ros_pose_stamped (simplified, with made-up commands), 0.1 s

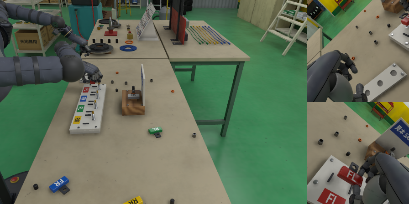R 449 169 72, 5 2 -100, 99 -13 5, 10, tips 17 29 107, 18 63 108, 6 45 63, -10 43 56, -22 41 51. L 401 420 123, 5 -2 -100, -96 26 -6, 14, tips 18 -26 106, 18 -67 108, 6 -44 74, -10 -40 66, -21 -39 59. Base. Camera 475 -925 621, 22 82 -52, 97 -24 3
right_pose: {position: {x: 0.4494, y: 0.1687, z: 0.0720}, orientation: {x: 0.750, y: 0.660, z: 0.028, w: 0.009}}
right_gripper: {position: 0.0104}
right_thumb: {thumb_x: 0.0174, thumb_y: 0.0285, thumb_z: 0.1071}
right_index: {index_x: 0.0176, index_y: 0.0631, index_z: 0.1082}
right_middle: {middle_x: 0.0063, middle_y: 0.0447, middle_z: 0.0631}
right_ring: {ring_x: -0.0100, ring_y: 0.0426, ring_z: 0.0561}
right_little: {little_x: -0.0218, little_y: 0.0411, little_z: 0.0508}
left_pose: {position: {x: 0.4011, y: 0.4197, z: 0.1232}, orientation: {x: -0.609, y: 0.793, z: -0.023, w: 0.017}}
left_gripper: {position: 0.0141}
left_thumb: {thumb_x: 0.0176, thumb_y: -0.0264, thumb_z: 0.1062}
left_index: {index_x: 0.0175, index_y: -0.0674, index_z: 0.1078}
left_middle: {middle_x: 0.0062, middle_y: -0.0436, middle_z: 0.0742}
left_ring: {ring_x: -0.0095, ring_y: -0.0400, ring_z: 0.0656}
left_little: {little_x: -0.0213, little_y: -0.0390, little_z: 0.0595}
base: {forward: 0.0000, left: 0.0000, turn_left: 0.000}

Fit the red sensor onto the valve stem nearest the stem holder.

right_pose: {position: {x: 0.4495, y: 0.1689, z: 0.0608}, orientation: {x: 0.750, y: 0.661, z: 0.027, w: 0.009}}
right_gripper: {position: 0.0000}
right_thumb: {thumb_x: 0.0174, thumb_y: 0.0364, thumb_z: 0.1031}
right_index: {index_x: 0.0189, index_y: 0.0531, index_z: 0.1036}
right_middle: {middle_x: 0.0063, middle_y: 0.0447, middle_z: 0.0630}
right_ring: {ring_x: -0.0101, ring_y: 0.0428, ring_z: 0.0560}
right_little: {little_x: -0.0210, little_y: 0.0403, little_z: 0.0515}
left_pose: {position: {x: 0.4010, y: 0.4199, z: 0.1231}, orientation: {x: -0.609, y: 0.793, z: -0.023, w: 0.017}}
left_gripper: {position: 0.0144}
left_thumb: {thumb_x: 0.0176, thumb_y: -0.0256, thumb_z: 0.1069}
left_index: {index_x: 0.0176, index_y: -0.0667, index_z: 0.1078}
left_middle: {middle_x: 0.0063, middle_y: -0.0437, middle_z: 0.0743}
left_little: {little_x: -0.0212, little_y: -0.0390, little_z: 0.0589}
